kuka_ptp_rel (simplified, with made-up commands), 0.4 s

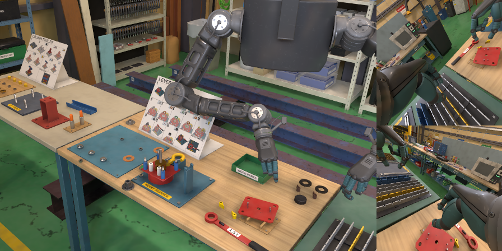R joints 19 30 -69 118 -8 -67 79, 388 27 179, 9 30 -95, 99 7 12, 17, tips 15 24 124, 15 69 125, 7 43 74, -10 40 66. L joints 46 71 -72 111 74 -37 -8, 474 266 216, -1 0 -100, -70 72 1, 26, tips 15 -26 124, 23 -67 125, 6 -67 125, -10 -40 66. Torso joints 604. Base. Camera 1535 -29 947, -86 -20 -46, -23 97 2

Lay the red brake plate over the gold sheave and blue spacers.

R: PTP_REL {A1 -0.02, A2 -0.23, A3 -0.07, A4 -0.11, A5 -0.11, A6 -0.05, A7 0.05}
R: GRIP(17.2)
L: PTP_REL {A1 -0.01, A2 0.20, A3 0.01, A4 0.04, A5 0.18, A6 0.00, A7 -0.20}
L: GRIP(26.3)
SET_base({forward -0.5, left -1.8, turn_left -6.87})
